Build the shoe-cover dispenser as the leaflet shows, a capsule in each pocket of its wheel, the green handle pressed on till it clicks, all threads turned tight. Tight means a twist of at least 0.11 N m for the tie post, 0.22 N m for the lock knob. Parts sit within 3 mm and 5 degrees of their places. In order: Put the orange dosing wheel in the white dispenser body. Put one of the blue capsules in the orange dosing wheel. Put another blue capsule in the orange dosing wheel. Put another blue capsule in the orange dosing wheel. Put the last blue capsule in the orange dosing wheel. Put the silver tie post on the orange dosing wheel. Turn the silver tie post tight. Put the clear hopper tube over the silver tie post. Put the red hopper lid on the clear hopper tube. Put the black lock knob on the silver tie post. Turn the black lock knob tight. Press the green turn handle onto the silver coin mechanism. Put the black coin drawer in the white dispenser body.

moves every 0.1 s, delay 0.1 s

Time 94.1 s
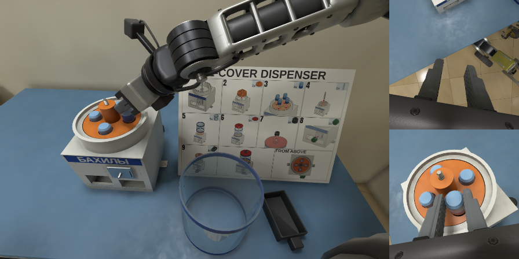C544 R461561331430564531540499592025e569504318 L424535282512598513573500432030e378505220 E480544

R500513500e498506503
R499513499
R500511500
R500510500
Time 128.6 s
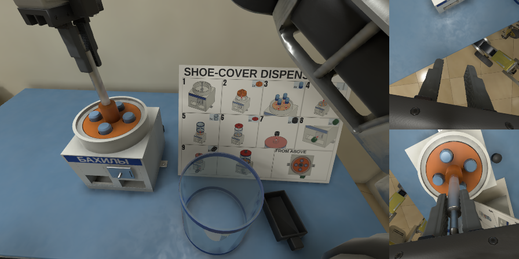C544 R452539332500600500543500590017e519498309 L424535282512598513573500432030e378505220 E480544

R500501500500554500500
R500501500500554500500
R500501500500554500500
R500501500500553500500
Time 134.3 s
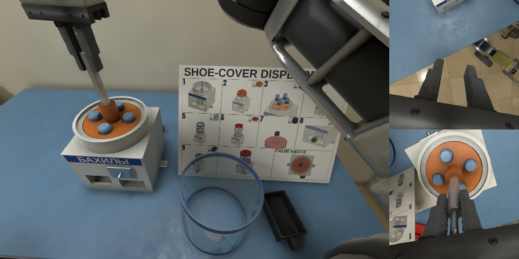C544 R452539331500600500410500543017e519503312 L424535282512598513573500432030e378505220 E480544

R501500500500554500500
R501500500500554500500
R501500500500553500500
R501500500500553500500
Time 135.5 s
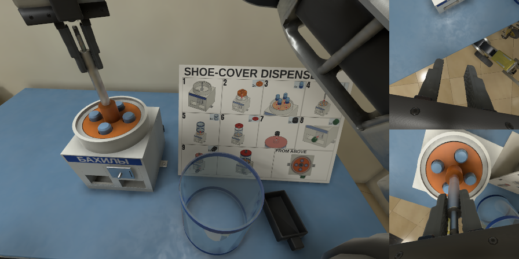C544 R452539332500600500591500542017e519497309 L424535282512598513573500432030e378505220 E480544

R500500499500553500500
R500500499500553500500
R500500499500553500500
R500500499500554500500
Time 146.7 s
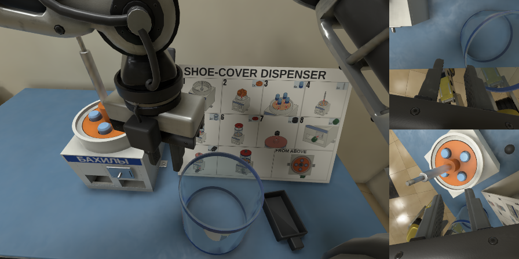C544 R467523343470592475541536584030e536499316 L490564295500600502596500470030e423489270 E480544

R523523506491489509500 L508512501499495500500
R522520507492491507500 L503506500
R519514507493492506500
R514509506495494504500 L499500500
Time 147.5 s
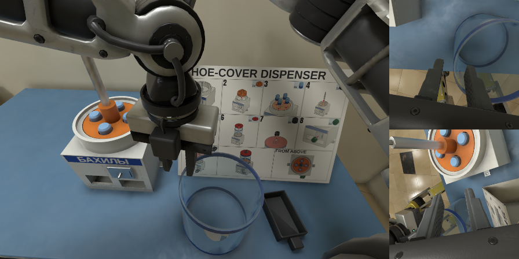C544 R480534348463581454516555582030e547512323 L494568295500600500597500476030e429490273 E480544

R500500500
L500501500
L501508500
L501517500
L501523500499500500500
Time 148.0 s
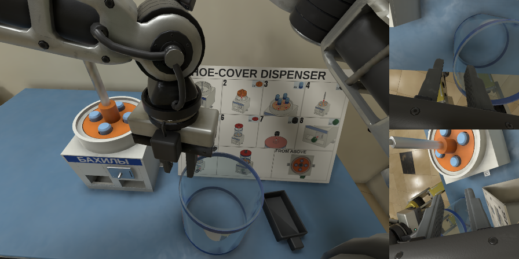C544 R480534348464581454517554582030e547512323 L494571295500600500597500476030e429491273 E480544

L500524500
L500520499
L500516499
L500513500
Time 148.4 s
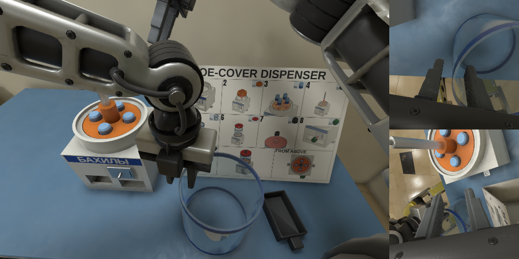C544 R480534348464581454517554582030e547512323 L494581295500600499597500476030e431496277 E480544

L500511501
L500506500
hold
hold
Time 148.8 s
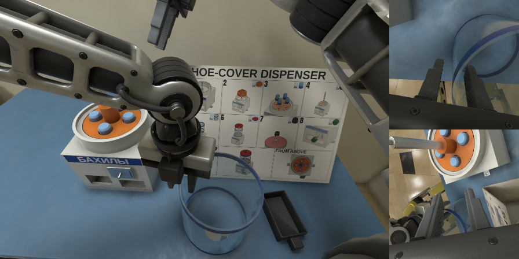C544 R480534348464581454517554582030e547512323 L494584295500600499597500476030e432497277 E480544

L500500500500500500470
hold
hold
hold
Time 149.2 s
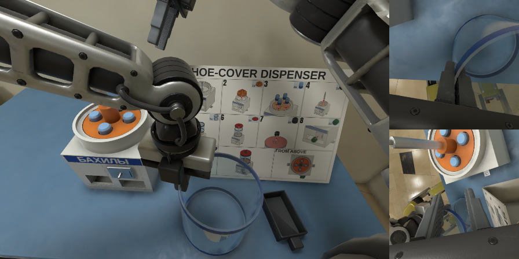C544 R480534348464581454517554582030e547512323 L494584295500600500597500476002e432497277 E480544

hold
hold
L500490500
L500478501501499500500
L498463501502496499500
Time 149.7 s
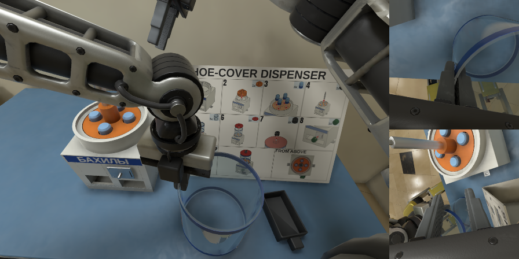C544 R480534348464581454517554582030e547512323 L494579295499600500597501477003e431495276 E480544

L495453501502494498500
L490448502502494498500
L486448502503494499500
L481449502503493499500
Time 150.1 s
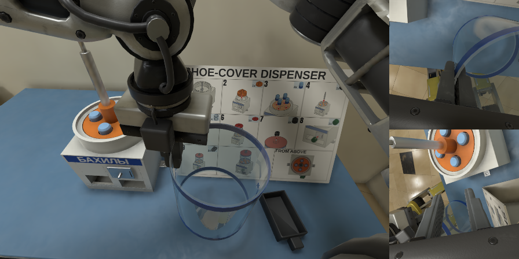C544 R480534348464581454517554582030e547512323 L490559296501600504599500485003e424486268 E480544

L478450502502493499500
L475451503502494499500e481485474
L473452503503494500500
L472453503503494500500
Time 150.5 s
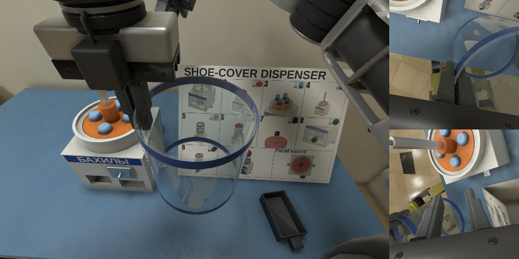C544 R480534348463581454517554582030e547512323 L479538297500600508600500494003e416480257 E480544

L473453503502494499500
L474452503503494499500
L475451502503494499500
L476451501504494498500
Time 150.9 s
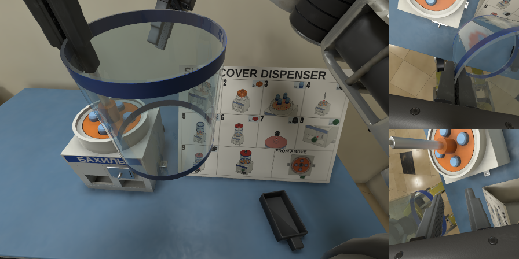C544 R480534348464581454517554582030e547512323 L468518298500599511600499503003e411477249 E480544

L476451502504494498500e497491482
L476451503504494499500e502490485
L475451505503494500500e506491490
L472456512503493501500e510493497
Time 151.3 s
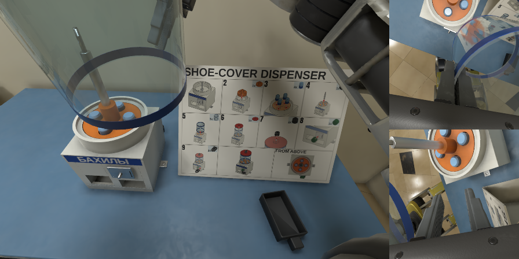C544 R480534348464581454517554582030e547512323 L459499299501599516599498511003e411474244 E480544

L468463519502491503500e515494504
L466478529500490505500e520496513
L467493537499489507500e524498517
L471514538497490507500e518504521
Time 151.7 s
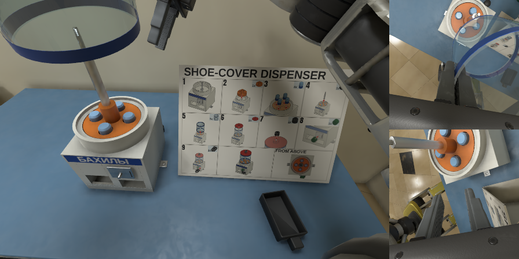C544 R480534348464581454517554582030e547512323 L445486308493598516597503523003e417471245 E480544

L476531533496491505500e506511521
L483544525495492500500
L489549517495493497500
L494552510496494495500
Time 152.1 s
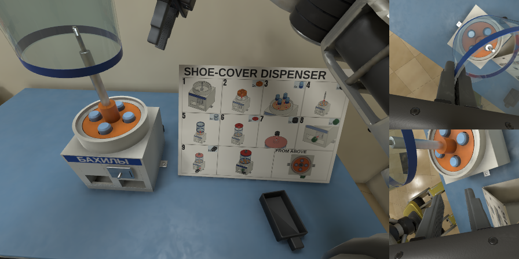C544 R480534348464581454517554582030e547512323 L436503321487599507593509537003e419477255 E480544

L497553506496495493500
L499550503496496492500
L501544501497496493500
L502535500498497495500
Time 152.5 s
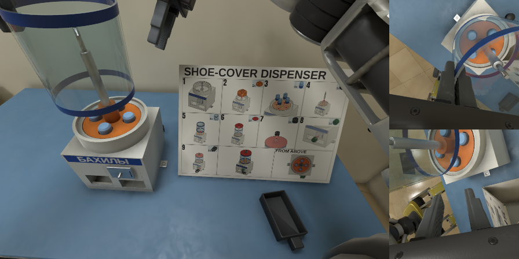C544 R480534348464581454517554582030e547512323 L435522323495600501591504542003e411483257 E480544

L501526500499498496500e490508500
L500519500e493505499
L500514499e495504499
L501507500500500499500e497502499
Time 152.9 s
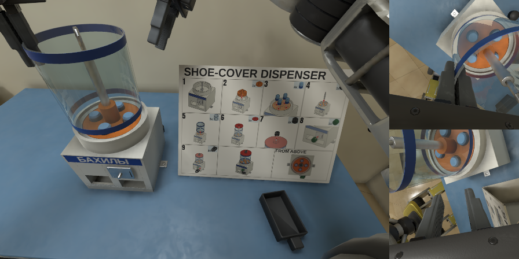C544 R480534348464581454517554582030e547512323 L435533323499600500590501544003e407487258 E480544

hold
hold
L500499500
hold
L500501500501500499500
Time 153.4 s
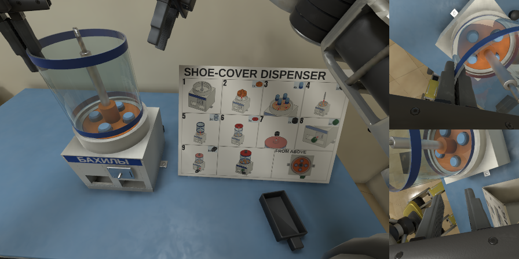C544 R480534348464581454517554582030e547512323 L435535323500600500590501544003e406488258 E480544

L501503501
L500504501
L500503500500500499500
L500503500
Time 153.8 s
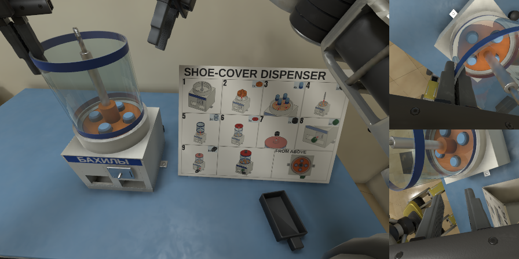C544 R480534348464581454517554582030e547512323 L435536323500600500590500544003e406488258 E480544

L501503500
L500504500
L500504500
hold
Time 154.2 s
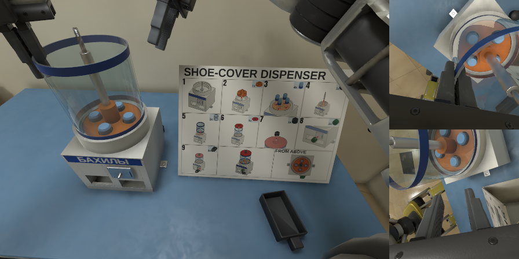C544 R480534348464581454517554582030e547512323 L435539323500600500590500544003e405489258 E480544

hold
L500500500500500500522
hold
hold
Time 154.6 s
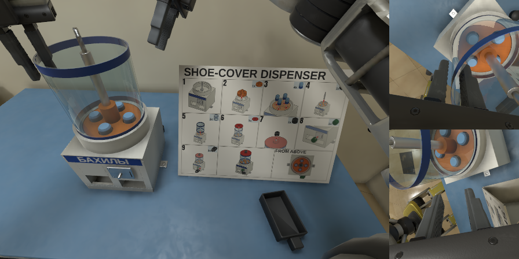C544 R480534348464581454517554582030e547512323 L435539323500600500590500544025e405489258 E480544

hold
R502500500 L500499500
R510501503501500501500 L500492500
R520503508501500503500 L500482500
R532506513502500506500 L500472500
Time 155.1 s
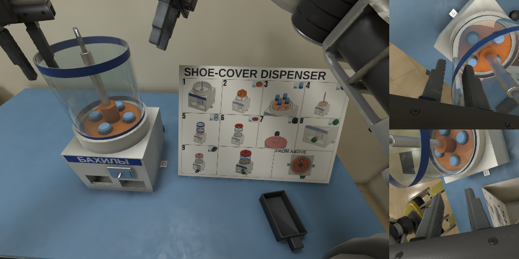C544 R482535348463581454516554583030e549513323 L435537323501600500590500544025e405489258 E480544

R541509517503500507500 L496468499
R547512518503500508500 L480477497
R546515517503500508500 L463492495500500500518
R539519513502500507500 L455508498
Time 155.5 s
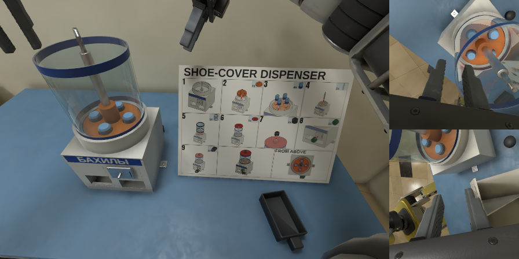C544 R498538355455579457511552585030e564517323 L432526323501600500590499544025e407486257 E480544

R531520509501500505500 L458518502
R518518504501500504500 L464520504
R507514500501500504500 L470517503
L478511502
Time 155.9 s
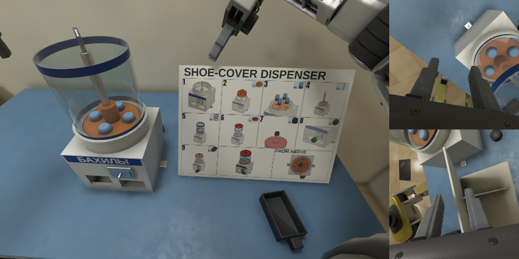C544 R512547358448575460506551586030e577524321 L413532323501600500590499544043e398492253 E480544

R500502499 L485506501500500501500
L493503500
L497501500
L500500500
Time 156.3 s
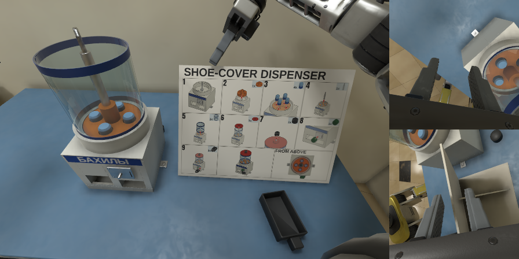C544 R512548358447575460506551586030e578525321 L408535323500600500590500544043e397493253 E480544

hold
R499501500
R496506497
R492512493
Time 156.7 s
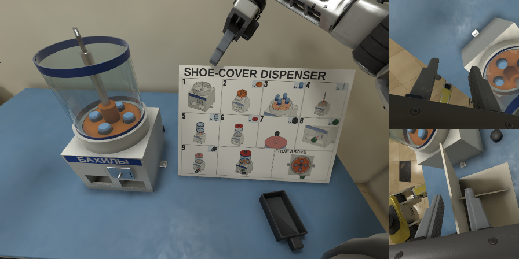C544 R512548358447575460506551586030e577525321 L407535323500600500590500544043e397493253 E480544

R489516491
R488516491
R490515491
R492511493
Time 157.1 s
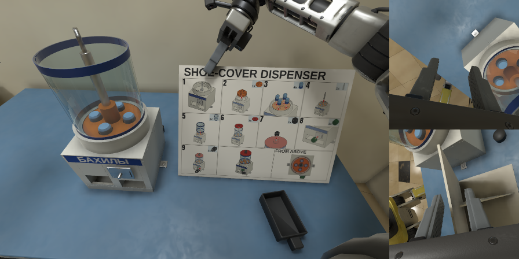C544 R507554355447575460506551586030e579528320 L408535323500600500590500544043e397493253 E480544

R495507496
hold
R500500500
R501499500501500500470
